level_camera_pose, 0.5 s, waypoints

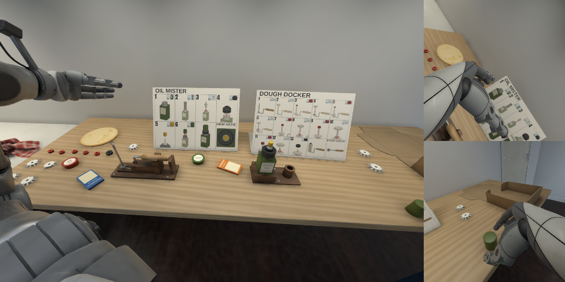R 653 410 238, -22 78 59, 93 -2 37, 37, tips 13 14 134, 16 87 135, 6 47 80, -11 43 71. L -299 136 471, 75 25 62, 66 -32 -68, 104, tips 9 10 133, 25 -112 135, 6 -113 135, -11 -113 131. Base. Camera 494, 0 59 81, 100 0 0
R663602309478578559593498537037t500500500i500500500m500500500r500500500 L425534368575525562566468432104t500500500i500500500m500500500r500500500 B500500500

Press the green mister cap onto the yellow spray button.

R671605306481576562596500530037 L425534368575524562566468432104
